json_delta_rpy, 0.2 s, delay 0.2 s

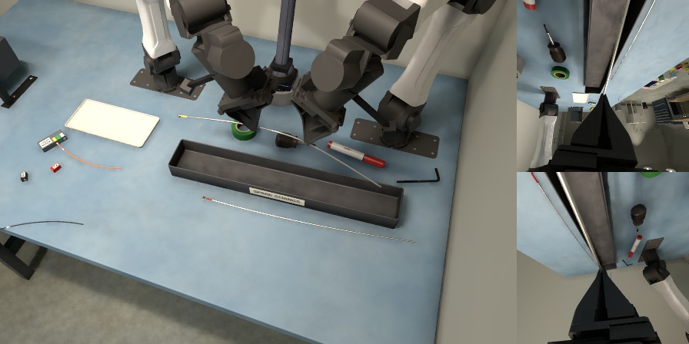R 267 27 970, -2 54 -84, -100 -2 1, 1. L 260 143 965, 18 -58 -80, 98 9 16, 1. Camera 768 251 1592, -53 -23 -82, -34 94 -4

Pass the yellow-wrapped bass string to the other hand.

{"right": {"grip": 0.00}, "left": {"rotation": {"roll": 0.0, "pitch": 0.0, "yaw": 0.2}, "grip": 0.22}}
